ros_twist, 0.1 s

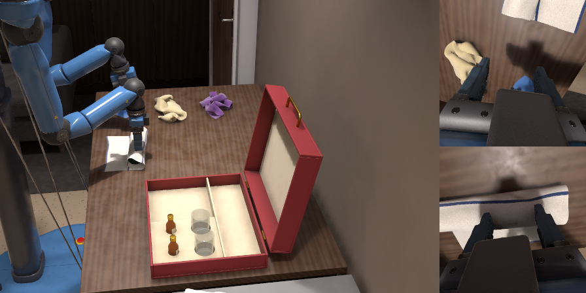R 377 -6 67, 0 1 -100, -1 -100 -1, 66. L 352 214 143, 20 0 -98, -98 1 -20, 70. Base. Camera 431 -1816 1172, 12 84 -53, 99 -13 1

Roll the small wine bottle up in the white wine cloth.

right_twist: {linear: {x: -0.061, y: 0.009, z: 0.002}, angular: {x: 0.00, y: 0.00, z: 0.00}}
right_gripper: {position: 0.066}
left_twist: {linear: {x: 0.000, y: 0.000, z: 0.000}, angular: {x: 0.00, y: 0.00, z: 0.00}}
left_gripper: {position: 0.070}
cmd_vel: {linear: {x: 0.000, y: 0.000}, angular: {z: 0.00}}
